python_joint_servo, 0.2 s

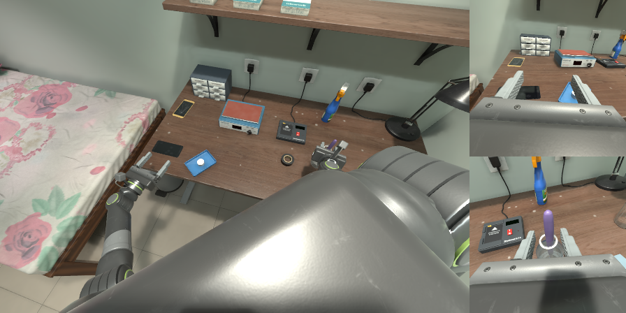R joints -29 36 104 -37 -54 94, 306 -602 140, 49 -76 -42, -84 -54 0, 44. L joints 19 1 53 103 -52 69, 606 46 134, 58 -81 -5, -82 -58 0, 85. Torso joints 810. Camera 113 -36 776, 46 -26 -85, -49 -87 0
right.servo_j([-0.514, 0.635, 1.807, -0.644, -0.945, 1.647])
right.gripper.move(0.044)
left.servo_j([0.332, 0.015, 0.930, 1.798, -0.910, 1.199])
left.gripper.move(0.085)
torso.move(0.810)

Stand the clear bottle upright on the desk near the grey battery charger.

right.servo_j([-0.515, 0.636, 1.808, -0.644, -0.945, 1.648])
right.gripper.move(0.060)
